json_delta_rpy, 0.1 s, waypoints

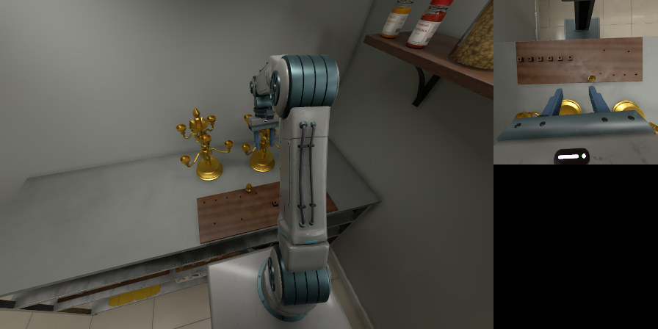R 521 -74 280, -34 -1 -94, -5 100 1, 50. Base. Camera 0 131 783, 65 -16 -75, -24 -97 0

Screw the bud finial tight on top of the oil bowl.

{"arm": {"position": {"x": -13.1, "y": 22.3, "z": -39.4}, "rotation": {"roll": 0.3, "pitch": -6.2, "yaw": 28.6}}}
